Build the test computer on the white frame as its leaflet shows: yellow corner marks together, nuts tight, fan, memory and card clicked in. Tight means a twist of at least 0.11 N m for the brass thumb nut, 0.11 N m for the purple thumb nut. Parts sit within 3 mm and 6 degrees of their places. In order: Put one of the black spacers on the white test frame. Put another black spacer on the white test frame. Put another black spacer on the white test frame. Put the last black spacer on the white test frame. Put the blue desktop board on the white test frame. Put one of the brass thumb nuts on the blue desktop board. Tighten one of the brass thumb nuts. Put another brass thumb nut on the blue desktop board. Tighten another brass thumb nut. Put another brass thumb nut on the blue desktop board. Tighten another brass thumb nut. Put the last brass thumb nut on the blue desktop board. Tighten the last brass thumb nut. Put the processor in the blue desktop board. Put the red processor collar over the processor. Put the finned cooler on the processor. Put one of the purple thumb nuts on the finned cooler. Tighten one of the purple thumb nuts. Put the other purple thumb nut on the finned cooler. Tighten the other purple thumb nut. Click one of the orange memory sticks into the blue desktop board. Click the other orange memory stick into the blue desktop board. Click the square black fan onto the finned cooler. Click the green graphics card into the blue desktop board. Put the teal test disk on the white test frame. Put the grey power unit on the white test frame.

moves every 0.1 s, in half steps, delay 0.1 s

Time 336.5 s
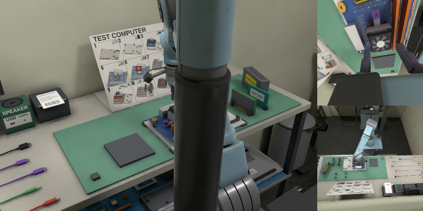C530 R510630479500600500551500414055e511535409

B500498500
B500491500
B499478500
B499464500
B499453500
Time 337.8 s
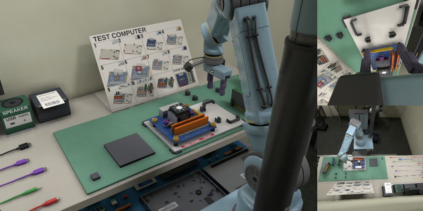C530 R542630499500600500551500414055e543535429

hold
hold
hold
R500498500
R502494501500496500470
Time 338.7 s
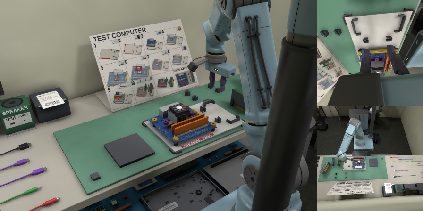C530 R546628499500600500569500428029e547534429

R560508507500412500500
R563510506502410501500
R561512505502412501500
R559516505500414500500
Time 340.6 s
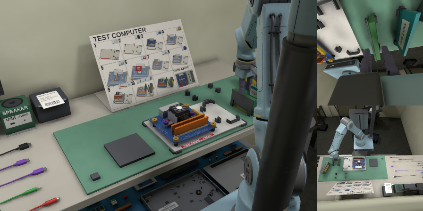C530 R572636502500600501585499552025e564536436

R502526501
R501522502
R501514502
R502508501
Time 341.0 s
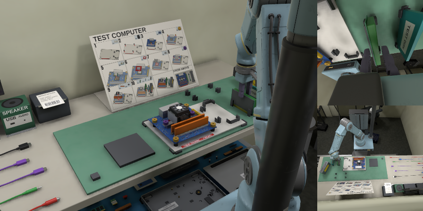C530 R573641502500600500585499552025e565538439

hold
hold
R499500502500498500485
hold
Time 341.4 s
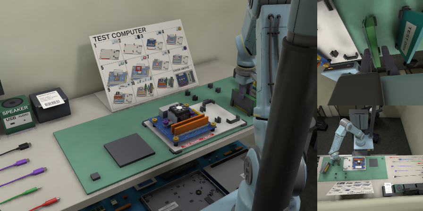C530 R573642502500600501585499553025e565538439

R500500500
hold
hold
hold
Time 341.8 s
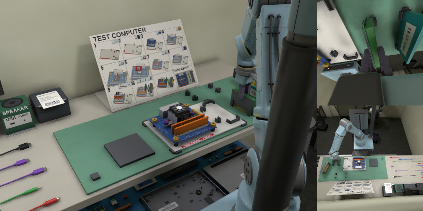C530 R573642502500600501585499553017e565538439

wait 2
R500490500
R500476500
R500462500
R495452497
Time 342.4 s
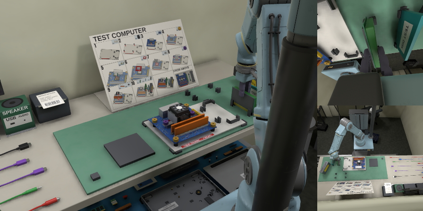C530 R573637502500600500585499553017e565537436

R461456482
R426468466
R402480456
R393486451
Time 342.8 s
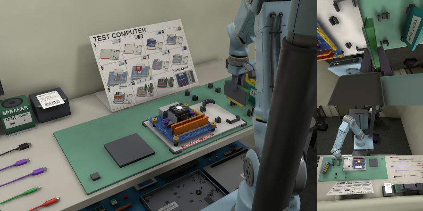C530 R559630496500600501585499553017e559532428

R387490448
R391494451
R410504458
R428512467
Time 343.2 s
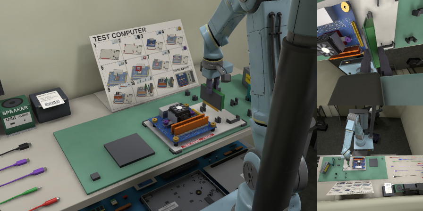C530 R538628486500600501585499553017e554530421

R463514484
R487512495
R500506500
hold
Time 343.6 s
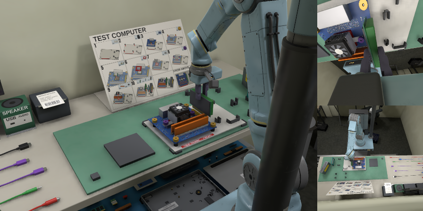C530 R531631483500600500585500553017e551530421

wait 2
R500502500
R502504501
R502506501
R500506500
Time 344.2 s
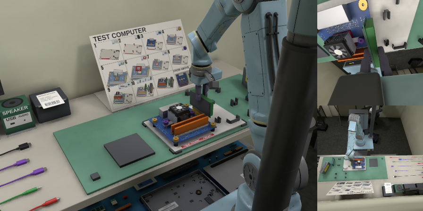C530 R531632483500600500585500553017e551530421

R500506500
R500508500
R500508500
R500500500
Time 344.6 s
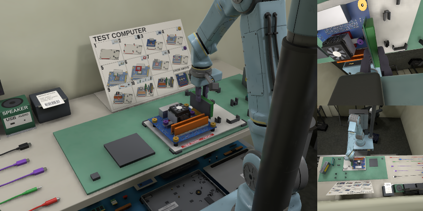C530 R531633483500600500585500553017e551531422

hold
hold
hold
hold
hold
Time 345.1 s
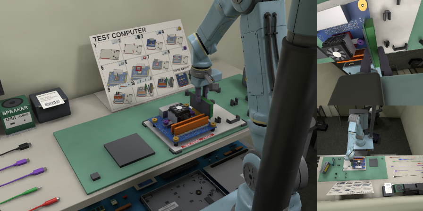C530 R531633483500600500585500553017e551530422

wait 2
R500500500
R500502500
R501502498
R501502498
R502502501
hold
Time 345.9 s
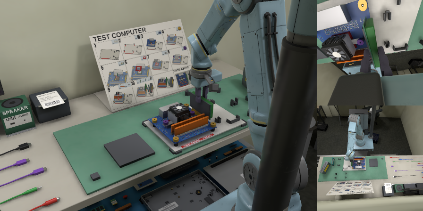C530 R531634483500600501585500553017e551531422

R500500500
hold
R501502498
hold
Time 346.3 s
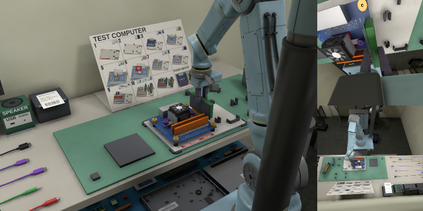C530 R531634483500600501585500553017e550531422

R500502500
hold
hold
R500504500
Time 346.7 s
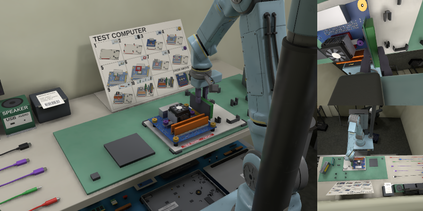C530 R531634483500600501585500553017e550531423

R500508500
R500510500
R500514500
R500516500
R501516498
R501518498
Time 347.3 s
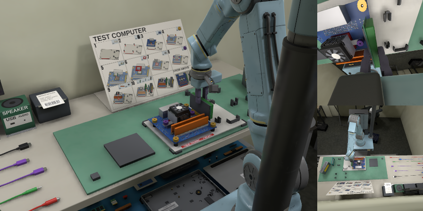C530 R531635483500600501585499553017e550531423

hold
hold
R501510498
R501504498
R501500498
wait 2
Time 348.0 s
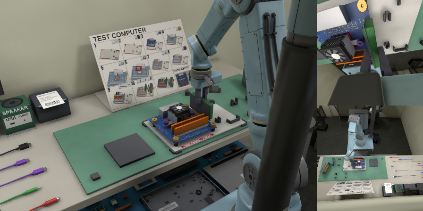C530 R531635483500600501585499553017e550531422

R501498498
R501496498
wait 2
R501500498498500499510
R500502500498500499506
R498502499
hold
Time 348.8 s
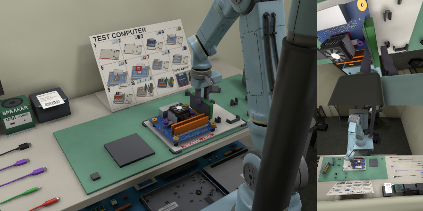C530 R531635483500600500585500553023e550531423

hold
hold
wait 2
R498476499
R506454502500500500492
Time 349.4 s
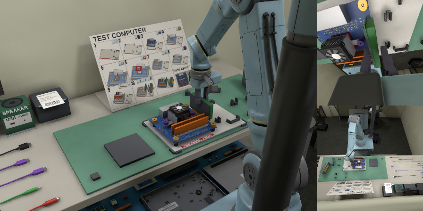C530 R530633483500600500585500553023e550530422

R535458515
R566480534
R585496545
R595504547
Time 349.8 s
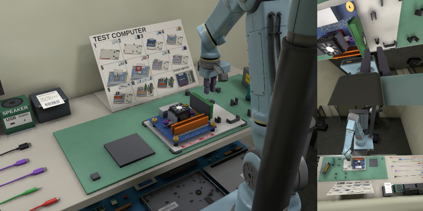C530 R540627488500600500585500553015e553530420

R602508551
R601510549
R599510548500502500500
R597510548
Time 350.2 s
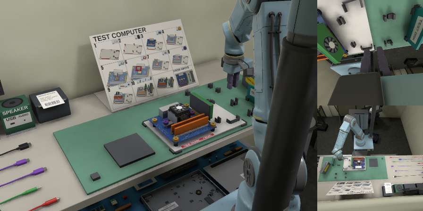C530 R565629500500600500585500552015e561534431

R597512548
R593514547
R579518539
R557520527
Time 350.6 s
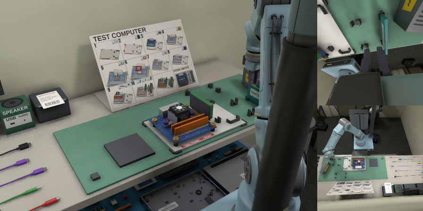C530 R584632509500600500585500552015e568538439

R531518516
R509514506
hold
hold
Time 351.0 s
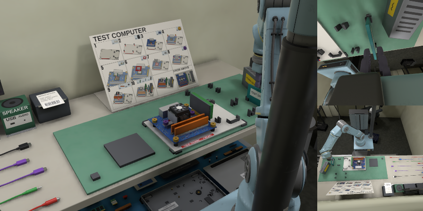C530 R589636512500600500585500552015e571542444

R500500500
hold
R500502500
R499510502
R499520502502500501500
R499524502
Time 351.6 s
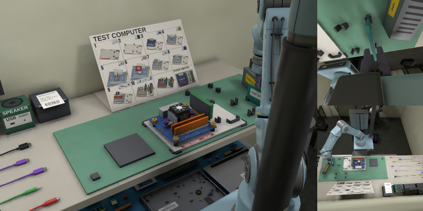C530 R589638512500600500585500552015e572542445

R502520501
R502514501
R502508501
R502504501
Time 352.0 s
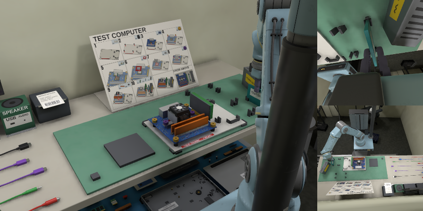C530 R590641513500600501585499552015e572544446

hold
hold
R500500500500500500485
hold
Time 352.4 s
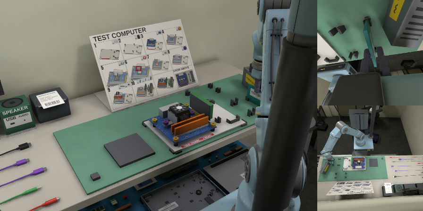C530 R590641513500600501585499552013e572544447

hold
hold
hold
hold
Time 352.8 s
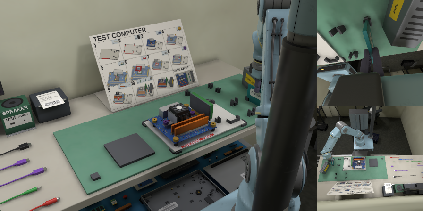C530 R590641513500600501585499552006e572544447

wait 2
R498482499
R494464498
R467458485
R437460471
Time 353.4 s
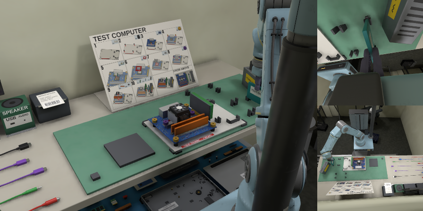C530 R590638513500600501585499552006e572542445

R415472459
R405484453
R397492451
R398496449
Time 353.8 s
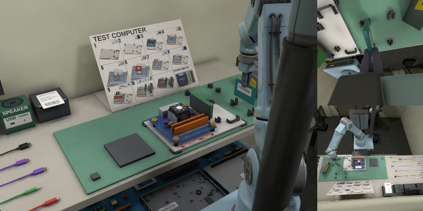C530 R569631503500600501585499552006e562534433

R399502451
R402504454
R419508462500502500500
R438514469
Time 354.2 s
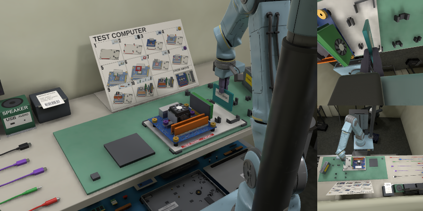C530 R547631493500600501586499552006e555531426

R467516483
R491514496
hold
R500502500
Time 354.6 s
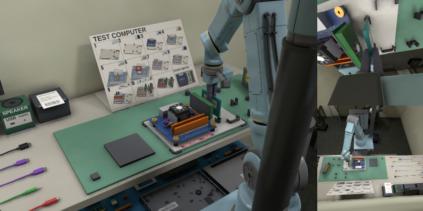C530 R541635489500600501586499551006e553532426

hold
hold
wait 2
R502500501
hold
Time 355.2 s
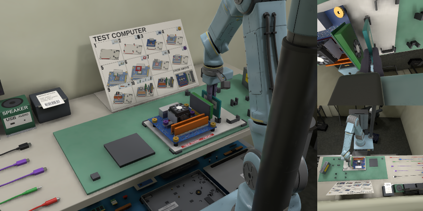C530 R541635489500600501586499551006e553532426

hold
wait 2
R500504500499498502500
R500506500
R502508501
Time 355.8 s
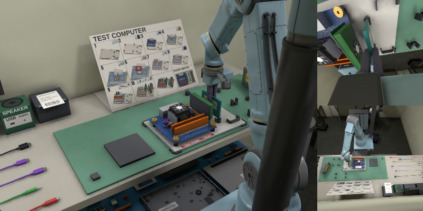C530 R542635489499600501585500552006e553532426

R500510500
R500510500
R500510500
R500508500
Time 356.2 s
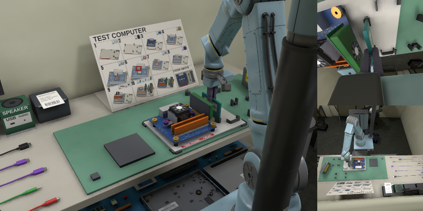C530 R542637490499600501585500552006e553532427

R500508500
R500508500
R500508500
hold
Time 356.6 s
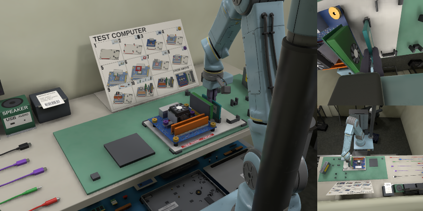C530 R542639490499600501585500552006e553533429

R500502500
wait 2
R500502500500500500510
R500502500500500500507
R500500500
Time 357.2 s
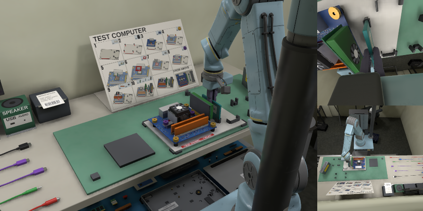C530 R542640490500600501585500552013e553533429

hold
hold
R498500499
hold
hold
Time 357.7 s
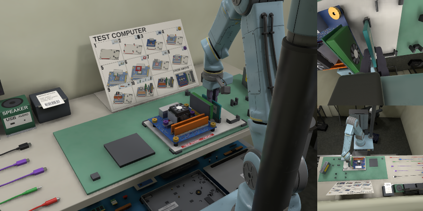C530 R542639489500600501585500552013e553533429

hold
R500482500
R505464505500500500535
R528464528500506500500
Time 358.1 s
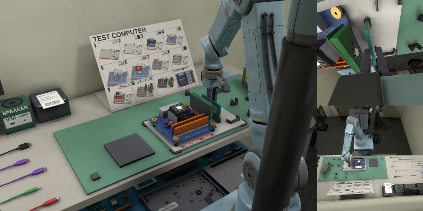C530 R542635490500600501585500552014e553532427

R554474555500512500500
R573484577500514500500
R579488585500514500500
R581494585500516500500
